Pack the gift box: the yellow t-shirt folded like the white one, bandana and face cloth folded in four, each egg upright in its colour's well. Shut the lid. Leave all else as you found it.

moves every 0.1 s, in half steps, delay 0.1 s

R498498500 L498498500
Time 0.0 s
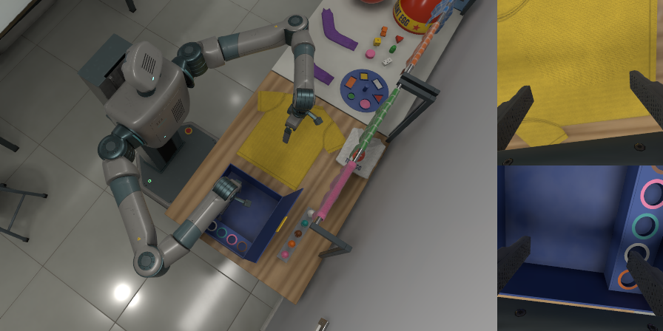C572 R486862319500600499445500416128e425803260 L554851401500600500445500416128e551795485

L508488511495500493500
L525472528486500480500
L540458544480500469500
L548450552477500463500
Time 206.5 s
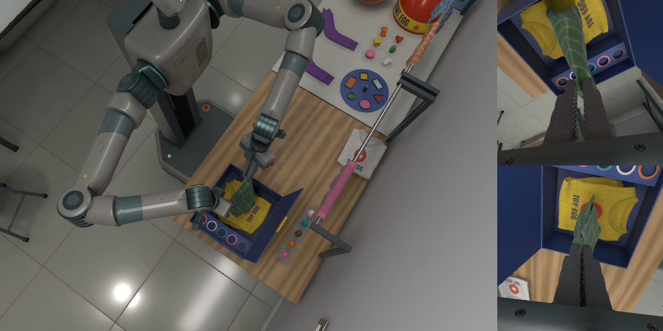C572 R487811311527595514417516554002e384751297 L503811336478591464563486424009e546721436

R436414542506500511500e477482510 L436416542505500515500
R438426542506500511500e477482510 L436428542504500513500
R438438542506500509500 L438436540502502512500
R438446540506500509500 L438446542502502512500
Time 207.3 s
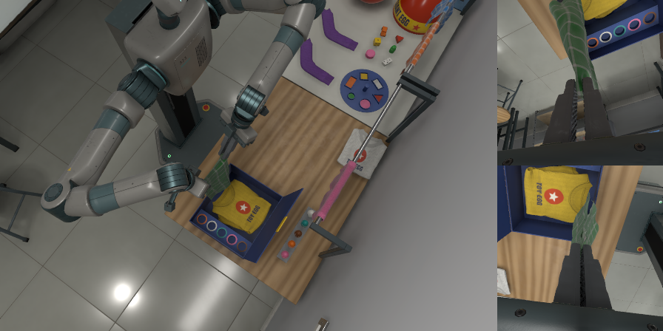C572 R466789324517597520416503555002e375748301 L482789349465588467564497424009e545710445

R447474536503500506500 L447476536501502506500e487478506
R451486533 L453486533
R457496530 L457496530
R460504527 L460504527
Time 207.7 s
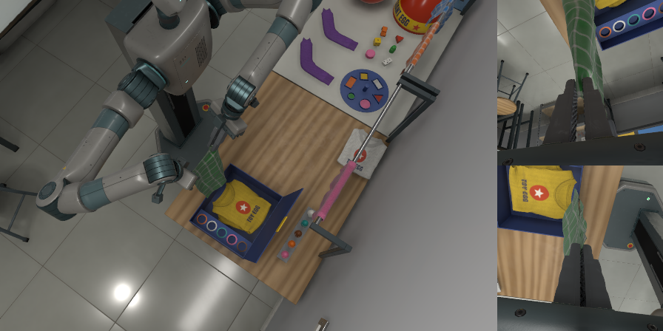C572 R457785330515597521416501555002e370750302 L473785355462587468564500423009e543705447

R464510527 L464510527
R466516524 L466518524
R470522524 L470522524
R477526518 L477526518e484492491
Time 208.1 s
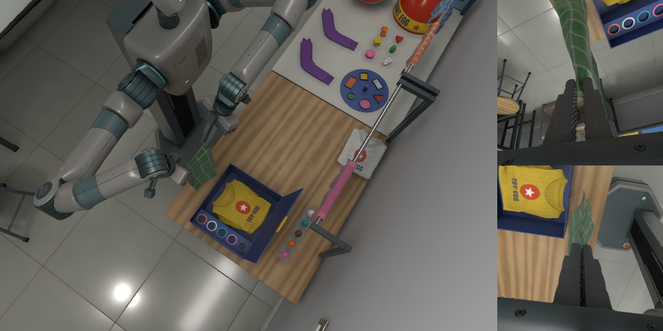C572 R451787334514597521416500555002e365755303 L467788359462587468564500423009e540702447

R484530513 L484530515e482492489
R491538508 L492540510e479492485
R497550505 L497550505e482502479
R498566502 L500564502e487512472
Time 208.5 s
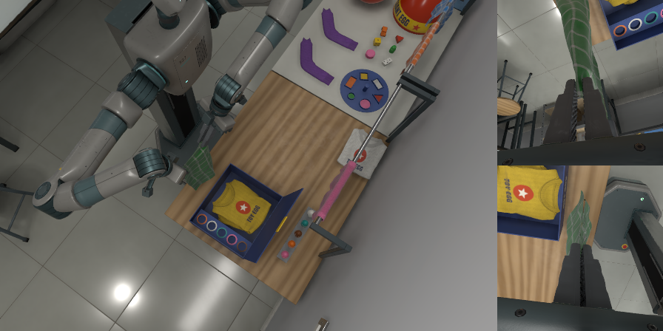C572 R448793336514597522416500555002e362759304 L464794361462587468564500423009e537700446

R500576502 L502576502e482514467
R502582502 L502584502e475512462
R502582502 L502582502e475516460
R504570501 L504572501e483520462
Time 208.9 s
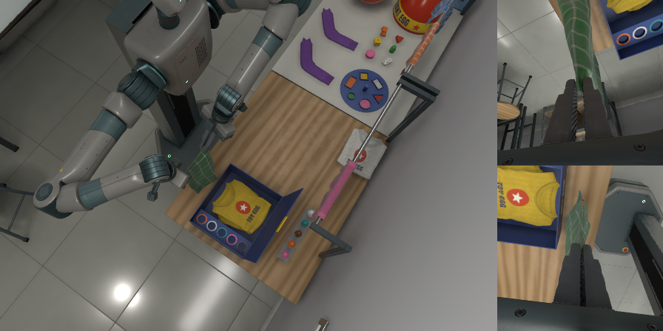C572 R449807336514597522416500554002e360764305 L464807360461587468564500423009e533702441

R506558499 L506558499
R517542491498500498500 L517544493
R530532485497500496500 L528532485499500496500
R546524473497500494500 L546526475499500494500
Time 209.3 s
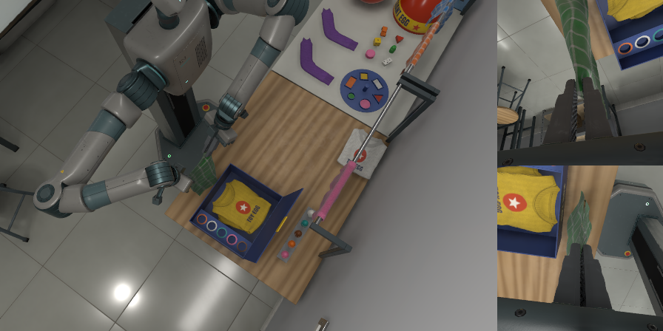C572 R450817334514597522416500554002e358767306 L466817359462587468564500423009e531705436

R557520465495500493500 L557520465498500490500
R564518460494500491500 L566518460496498489500
R570518457492502491500 L570518457496498487500
R570518457492502491500e544472482 L570520459496498487500
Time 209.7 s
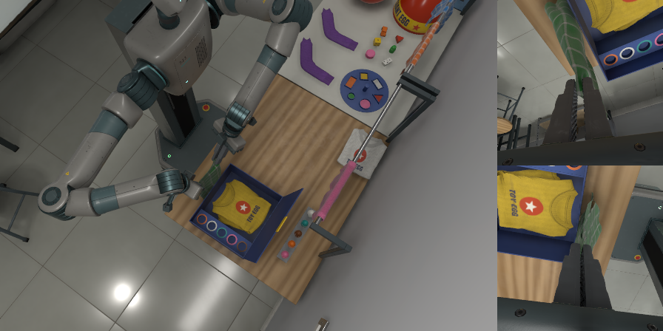C572 R460821328518596519416505554002e363764303 L476821353466588467564496423009e534710434

R566520460494502491500e542472484 L568522461498500486500
R566522460494500489500 L566524462496500487500
R566526460492500489500 L566526460496500487500
R566528460492500489500 L566528460496498487500
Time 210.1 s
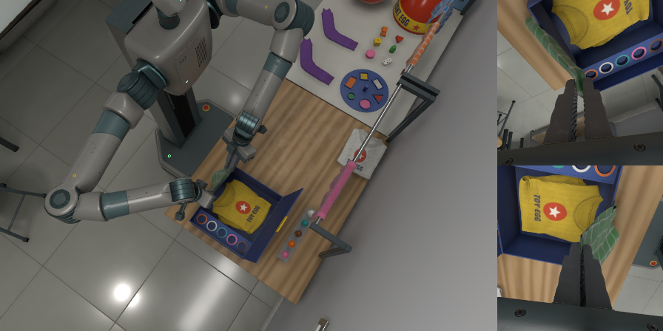C572 R472825320523596516417511554002e371759300 L488825345473590466563490423009e536714432

R566528460492500487500 L568528459495498485500
R566528460492500487500 L566530462495498485500
R564528460492500487500e541490489 L564530462495498485500
R560530463492500487500e545488490 L559530465495498485500
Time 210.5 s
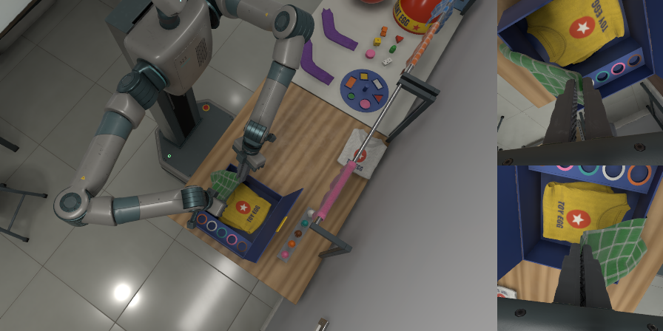C572 R483831313529595512418518553002e378757298 L499831338481591463563483424009e537719429

R557530465492502489500e543494490 L557530467495500485500
R553530468492502489500e535510490 L553530468496500487500
R549530469492500489500e533518490 L552532470496500487500
R548532471494500489500 L550532471496498489500
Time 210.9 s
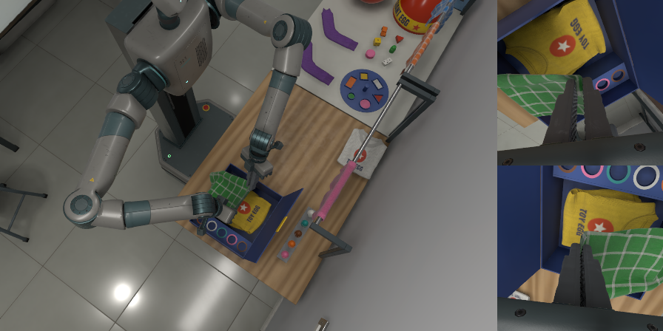C572 R493836307535593508419525553002e386756296 L509836331488591461561476425009e536723425

R548532471494500491500 L548532471496498487500
R546532471494500491500 L546532473496498489500e502544479
R542530476492500491500 L542532476496498489500e509548484
R528522485 L530520485
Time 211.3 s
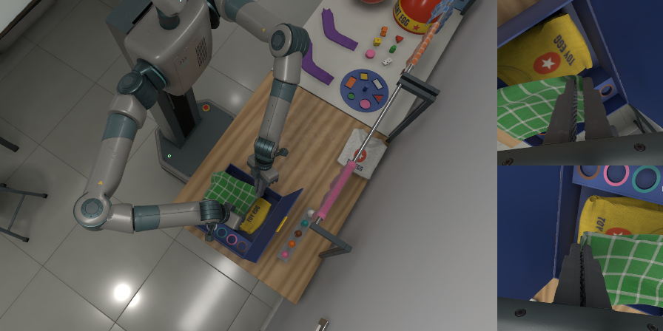C572 R501842301540592506420531552002e392758295 L517842326495591459560470426009e535729421

hold
L502500502498500498500
L499498504
hold
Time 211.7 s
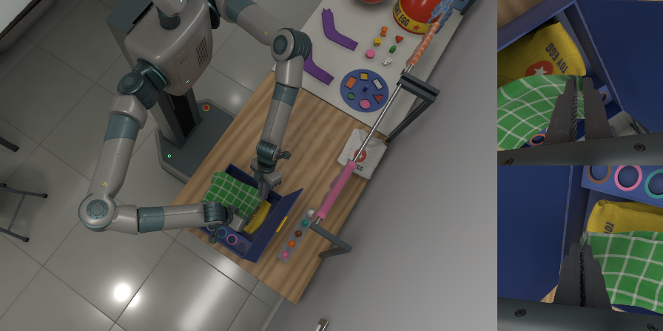C572 R504845299541591504421534551002e394759294 L520845324497591458560468426009e536732421

hold
hold
hold
hold
